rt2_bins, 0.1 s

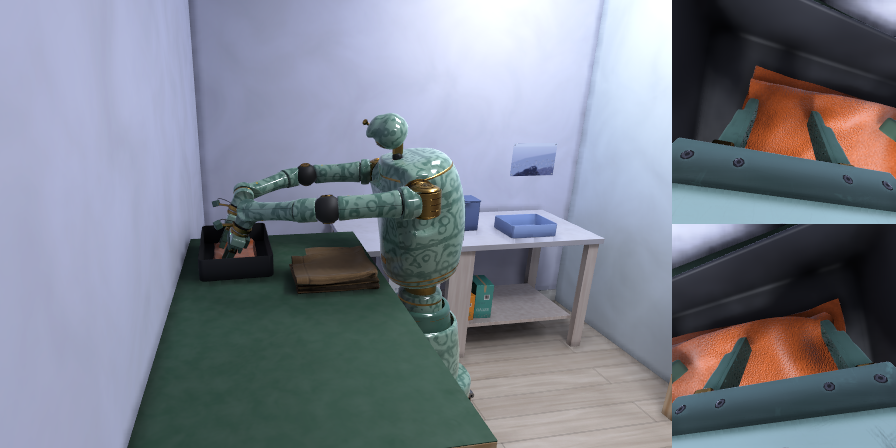R 764 -171 34, 43 15 -89, 2 -99 -15, 83. L 750 20 34, 42 -14 -90, 1 -99 16, 59. Base. Camera 696 1636 677, -20 -93 -30, -98 20 1

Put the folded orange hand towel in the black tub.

0 127 128 134 128 128 128 61 127 128 133 128 128 128 118 128 128 128
